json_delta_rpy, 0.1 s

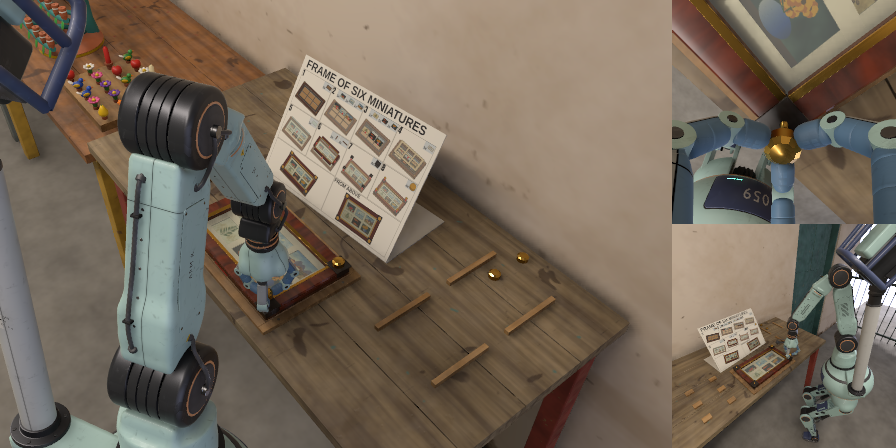R 286 20 60, 0 0 -100, -13 -99 0, 20, tips 0 -19 132, 15 8 132, -16 8 132. Base. Camera -453 -441 1075, 67 29 -69, 41 -91 1

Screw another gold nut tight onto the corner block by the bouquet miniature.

{"arm": {"position": {"x": 0.0, "y": 0.0, "z": 1.3}, "rotation": {"roll": 0.0, "pitch": 0.0, "yaw": 10.6}, "grip": 0.04}}
